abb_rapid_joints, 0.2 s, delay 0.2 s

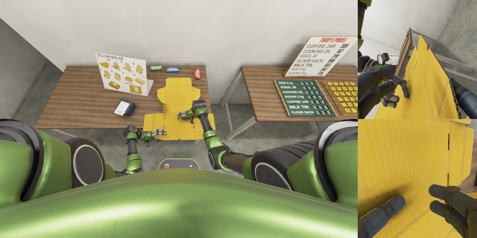R joints -13 6 80 6 -83 -78, 490 -17 33, 2 72 -70, -1 70 72, 30, tips 0 -24 145, 12 23 146, -12 23 146. L joints 22 -11 82 37 -97 -102, 334 111 52, 9 -99 -12, -30 9 -95, 59, tips 0 41 146, 12 -36 147, -12 -35 147. Torso joints 707. Base. Head 0 66. Camera 88 2 910, 41 0 -91, 0 -100 0
T_ROB_R: MoveAbsJ [-12.6,6.1,79.9,5.6,-83.5,-77.8], vmax, fine, tool0;
T_ROB_R: g_MoveTo 29.9;
T_ROB_R: Set_thumb [0.0,-24.2,145.4];
T_ROB_R: Set_index [11.5,22.8,146.4];
T_ROB_R: Set_middle [-11.5,22.8,146.4];
T_ROB_L: MoveAbsJ [22.1,-11.2,82.0,37.4,-96.9,-102.2], vmax, fine, tool0;
T_ROB_L: g_MoveTo 59.5;
T_ROB_L: Set_thumb [0.0,41.1,145.6];
T_ROB_L: Set_index [11.5,-35.6,146.6];
T_ROB_L: Set_middle [-11.5,-35.4,146.9];
Set_torso [707.5];
Set_base [0.0,0.0,0.0];
Set_head [0.0,66.0];

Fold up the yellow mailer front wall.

T_ROB_R: MoveAbsJ [-12.4,5.9,78.7,5.5,-82.7,-78.1], vmax, fine, tool0;
T_ROB_R: g_MoveTo 62.4;
T_ROB_R: Set_thumb [0.0,-56.8,146.6];
T_ROB_R: Set_index [11.5,23.2,146.1];
T_ROB_R: Set_middle [-11.5,23.2,146.1];
T_ROB_L: MoveAbsJ [17.3,-7.9,89.6,38.1,-105.6,-75.1], vmax, fine, tool0;
T_ROB_L: g_MoveTo 46.0;
T_ROB_L: Set_thumb [0.0,34.5,145.6];
T_ROB_L: Set_index [11.5,-35.1,146.7];
T_ROB_L: Set_middle [-11.5,-35.2,146.9];
Set_base [0.0,-0.1,0.0];
